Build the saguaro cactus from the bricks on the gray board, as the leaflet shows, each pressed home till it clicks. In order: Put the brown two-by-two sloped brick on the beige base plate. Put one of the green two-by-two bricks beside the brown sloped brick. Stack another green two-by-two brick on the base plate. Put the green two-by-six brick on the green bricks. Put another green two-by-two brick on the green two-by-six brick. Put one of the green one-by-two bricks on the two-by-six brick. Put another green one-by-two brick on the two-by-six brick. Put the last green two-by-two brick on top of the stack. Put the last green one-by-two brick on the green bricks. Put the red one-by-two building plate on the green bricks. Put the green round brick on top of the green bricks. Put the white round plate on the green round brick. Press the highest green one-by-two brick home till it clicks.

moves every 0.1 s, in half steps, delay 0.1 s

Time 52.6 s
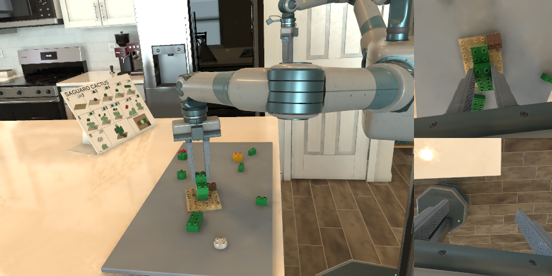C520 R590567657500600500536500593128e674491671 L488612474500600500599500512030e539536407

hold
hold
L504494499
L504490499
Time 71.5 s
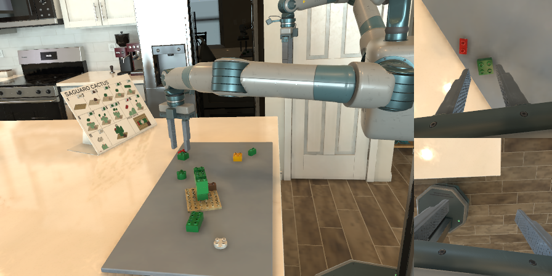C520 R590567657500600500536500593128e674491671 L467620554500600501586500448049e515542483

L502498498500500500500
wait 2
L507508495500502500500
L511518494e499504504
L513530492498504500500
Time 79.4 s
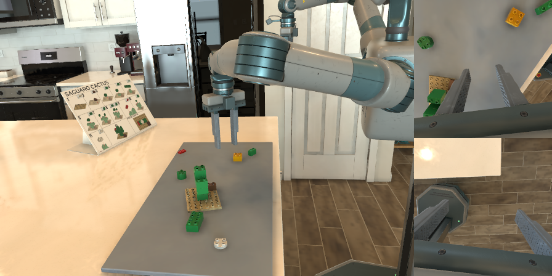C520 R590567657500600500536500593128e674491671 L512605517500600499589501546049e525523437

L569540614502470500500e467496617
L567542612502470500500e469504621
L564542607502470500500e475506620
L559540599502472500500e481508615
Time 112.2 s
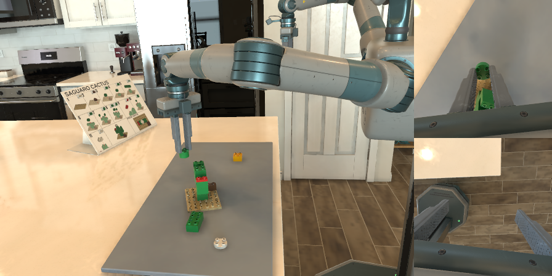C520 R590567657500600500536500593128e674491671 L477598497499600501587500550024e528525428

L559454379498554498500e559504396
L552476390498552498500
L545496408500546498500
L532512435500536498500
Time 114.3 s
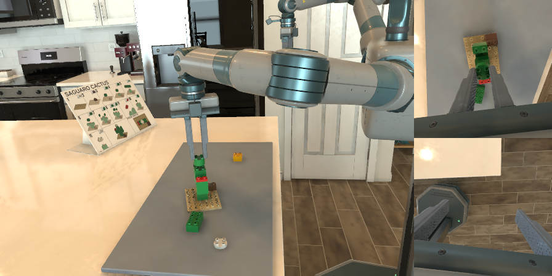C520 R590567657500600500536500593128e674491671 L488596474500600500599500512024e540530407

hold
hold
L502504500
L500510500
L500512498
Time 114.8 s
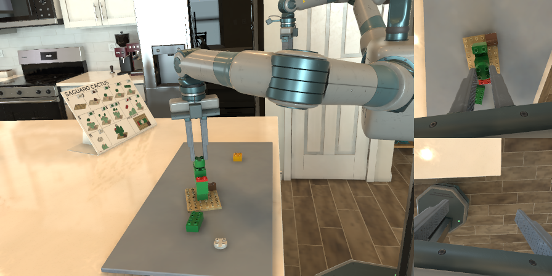C520 R590567657500600500536500593128e674491671 L488597474500600500599500512024e540531406

L500512498
L502510500
L502510500
L502516500
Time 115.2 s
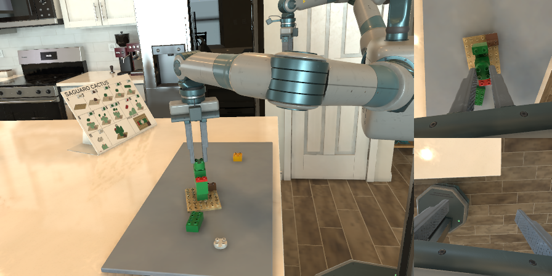C520 R590566657500600500536500593128e674491671 L488599474500600501599500512024e540531406

L502518500500500500500
L502518500
L502514500
hold
hold
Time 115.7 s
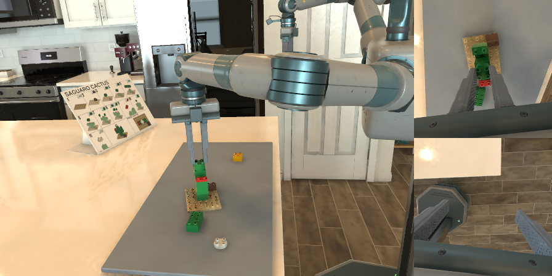C520 R590567657500600500536500593128e674491671 L488599474500600500599500512024e540532407

L502506500
L502500500
L502498500
L502496500500500500519
hold
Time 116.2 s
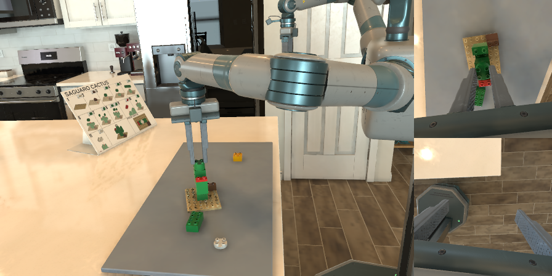C520 R590567657500600500536500593128e674491671 L488599474500600500599500512043e540532407

hold
hold
L504494498
L503484496
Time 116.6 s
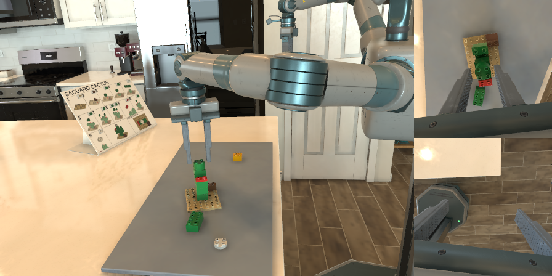C520 R590566657500600500536500593128e674491671 L488599474500600500599500512043e540532407

L504476487
L511486458500502500500
L519506425500504500500e538518453
L525528398500506500500e554532435
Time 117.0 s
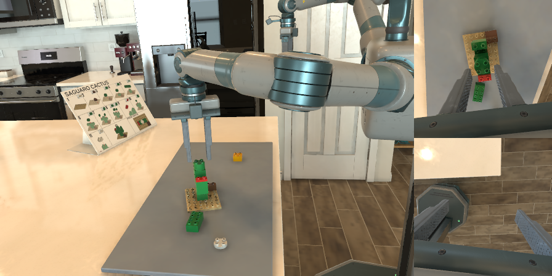C520 R590567657500600500536500593128e674491671 L489597469500600500599500511043e543532403

L525542384500510500500
L527550380500512500500
L527552380500512500500
L527554382500512500500
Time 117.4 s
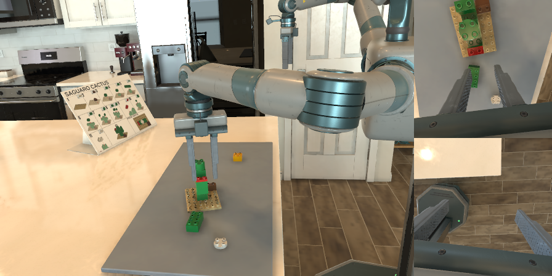C520 R590566657500600500536500593128e674491671 L493605450500600501600500505043e554540390

L527554384498514500500
L528554390498514500500
L525552398498514500500
L521546413498512500500
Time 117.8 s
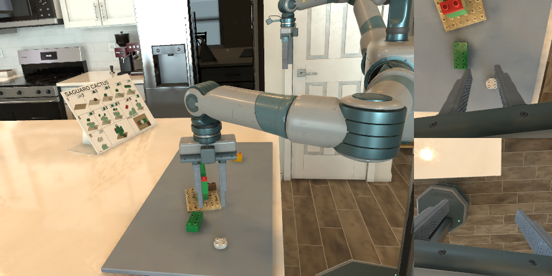C520 R590566657500600500536500593128e674491671 L497614431500600501600500497043e566549381

L517538429498510500500
L512528450498508500500
L508520469
L506512483
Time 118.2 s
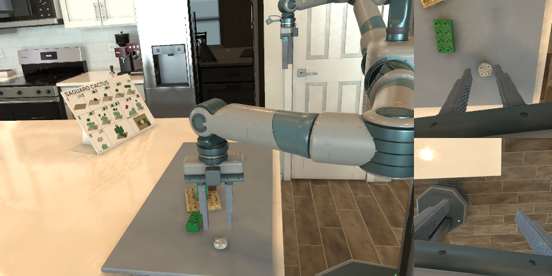C520 R590566657500600500536500593128e674491671 L499620421500600500600500492043e572553378

hold
hold
hold
L504508501500502500485
L504518499500504500500
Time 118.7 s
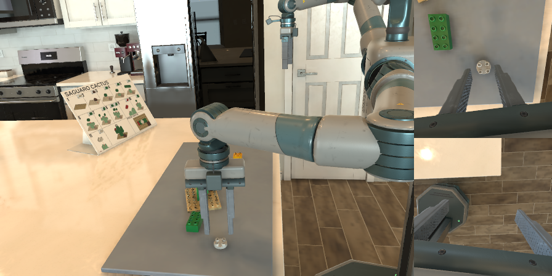C520 R590566657500600500536500593128e674491671 L499621420500600500600500492043e573554377

L504526499
L504528499
L502526500
L502524500
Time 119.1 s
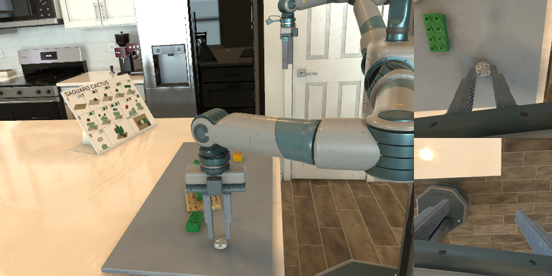C520 R590566657500600500536500593128e674491671 L499625420500600500599500490028e573554377

L502518502
L502512502500500500500
hold
hold
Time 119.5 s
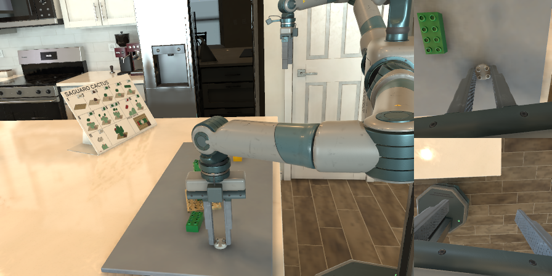C520 R590566657500600500536500593128e674491671 L499628420500600500599500490028e572554377

L502500500500500500472
hold
hold
hold
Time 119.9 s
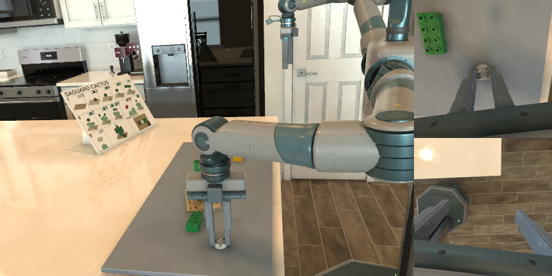C520 R590566657500600500536500593128e674491671 L499628420500600500599500490024e572554377

L502498500
L502482502
L501460508
L496432529500498500500
L491414554500496500500
L484406581500494500500e446456533
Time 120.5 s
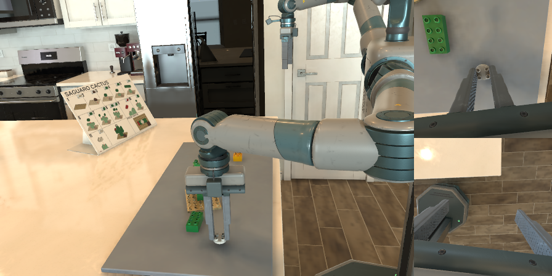C520 R590566657500600500536500593128e674491671 L499622423500600500600500490024e570553378

L482406597500490500500e435442543
L480410609500488500500e430436549
L479416616500486500500
L477422620500486500500
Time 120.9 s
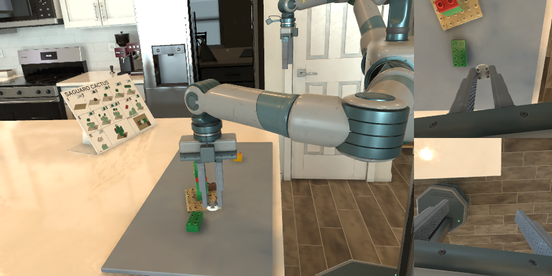C520 R590567657500600500536500593128e674491671 L495607438500600500600500496024e559543386

L478430624502486500500
L478438624502486500500
L477448620502486500500e432442579
L479462606500488500500
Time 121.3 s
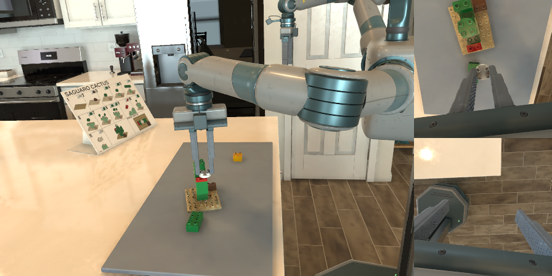C520 R590567657500600500536500593128e674491671 L491596458500600500600500504024e547534398

L483474589500490500500
L490492564500492500500
L495504541502494502500
L499508520
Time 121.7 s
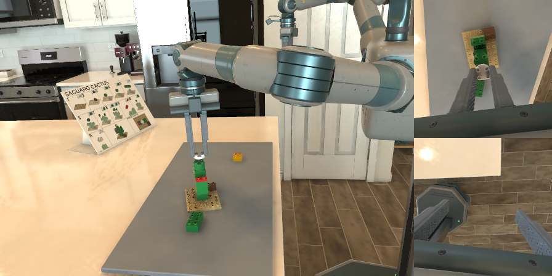C520 R590567657500600500536500593128e674491671 L488592473501600499600499510024e541529407

hold
hold
L502498500500500500500
hold
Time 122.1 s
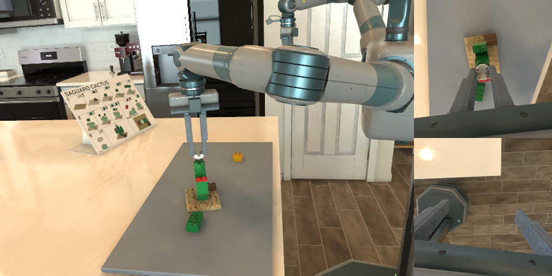C520 R590566657500600500536500593128e674491671 L488593474500600500599500511024e540529407

hold
L502506500
L502514498
L502518498
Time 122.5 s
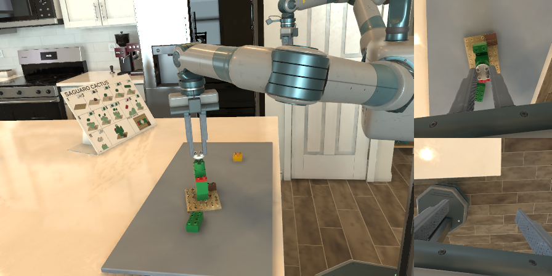C520 R590567657500600500536500593128e674491671 L488594474500600500599500511024e540529407

L502518498
L502514500
L502512500
L502510500
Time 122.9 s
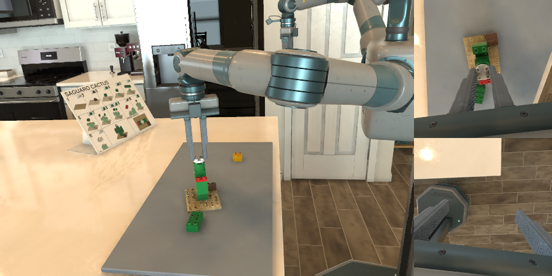C520 R590566657500600500536500593128e674491671 L488597474500600500599500511024e540530407

L502510500
L502514500
L502518500
L502518500
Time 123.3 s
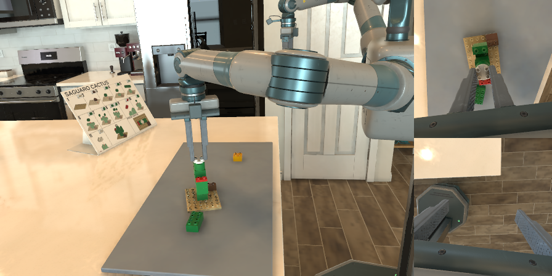C520 R590567657500600500536500593128e674491671 L488598474500600500599500511024e540531407

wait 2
L502506500
L502500500
L502498500
L502496500500500500519
